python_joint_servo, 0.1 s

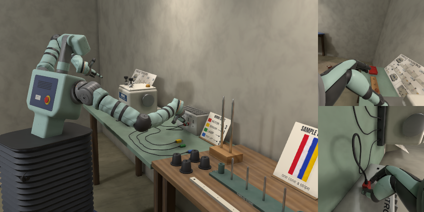R joints 34 62 -5 84 93 -55 -66, 651 -443 36, 63 -31 -72, 41 91 -4, 6, tips 16 27 104, 14 52 105, 6 38 53. L joints 152 61 -111 144 116 -129 -105, 485 173 278, 85 -14 -51, -16 -99 1, 81, tips 13 10 103, 18 -89 104, 3 -89 105. Torso joints 119. Base. Camera -901 -1588 613, 73 64 -24, 66 -75 0
right.servo_j([0.600, 1.091, -0.079, 1.473, 1.623, -0.965, -1.147])
right.gripper.move(0.006)
right.move_thumb(0.016, 0.027, 0.104)
right.move_index(0.014, 0.052, 0.105)
right.move_middle(0.006, 0.038, 0.053)
left.servo_j([2.649, 1.065, -1.945, 2.515, 2.023, -2.259, -1.838])
left.gripper.move(0.081)
left.move_thumb(0.013, 0.010, 0.103)
left.move_index(0.018, -0.089, 0.104)
left.move_middle(0.003, -0.089, 0.105)
torso.move(0.119)
base.move(0.000, 0.000, 0.000)

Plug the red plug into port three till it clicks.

right.servo_j([0.595, 1.093, -0.078, 1.482, 1.615, -0.961, -1.137])
right.gripper.move(0.007)
right.move_thumb(0.016, 0.026, 0.104)
right.move_index(0.014, 0.053, 0.105)
right.move_middle(0.006, 0.038, 0.054)
left.servo_j([2.652, 1.066, -1.946, 2.517, 2.025, -2.260, -1.836])
